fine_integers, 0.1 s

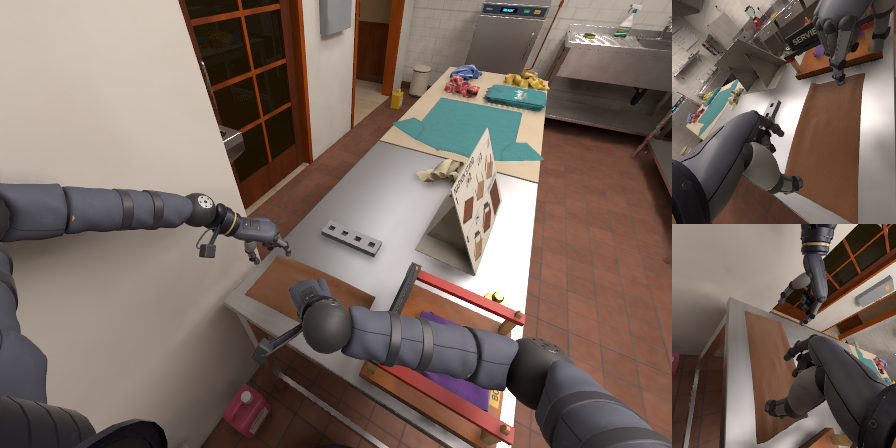R 395 150 124, 14 -2 -99, 76 65 10, 46, tips 15 5 124, 15 89 125, 6 43 74, -10 40 66, -21 39 59. L 525 293 124, 7 -10 -99, -45 89 -12, 47, tips 15 -5 125, 15 -89 125, 7 -44 74, -10 -40 66, -21 -40 59. Base. Head 14 45. Camera 129 20 695, 69 17 -71, 24 -97 0
39470,14995,12394,12605,27235,619,4643,1525,462,12444,1517,8882,12532,640,4329,7416,-1001,3992,6612,-2149,3894,5927,52541,29305,12363,-7141,30048,-1748,4651,1487,-487,12457,1496,-8891,12550,655,-4386,7428,-981,-4000,6609,-2147,-3950,5908,0,0,0,2438,7840

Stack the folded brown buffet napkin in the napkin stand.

40455,16037,12639,11381,28344,630,4607,1521,474,12446,1494,8818,12525,637,4347,7366,-1007,3993,6627,-2098,3911,5905,54220,27242,12842,-5159,30742,-1288,4607,1484,-499,12459,1499,-8910,12549,653,-4381,7369,-986,-4002,6623,-2089,-3952,5828,0,1,-5,2429,7839
